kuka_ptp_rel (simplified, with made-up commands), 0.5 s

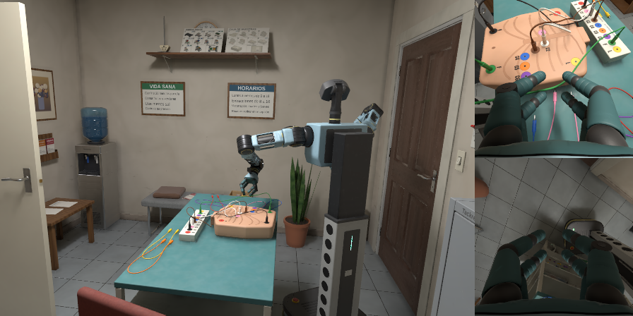R joints -38 132 9 124 -82 48 50, 373 -321 191, -2 -10 -99, -100 0 2, 24, tips 18 -20 131, 19 20 131, -19 20 131, -19 -20 131. L joints 67 71 -102 110 -111 110 88, 261 433 144, -53 53 -66, 73 68 -3, 23, tips 19 20 131, 19 -20 131, -19 -20 131, -19 20 131. Torso joints 829. Base. Camera -1342 1139 693, 91 -36 -19, -37 -93 2

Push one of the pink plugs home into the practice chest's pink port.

R: PTP_REL {A1 0.07, A2 -0.01, A3 -0.05, A4 0.10, A5 -0.06, A6 -0.01, A7 0.08}
R: GRIP(23.2)
L: PTP_REL {A1 -7.41, A2 -13.14, A3 -3.03, A4 -16.82, A5 -2.48, A6 -2.87, A7 1.36}
L: GRIP(23.3)
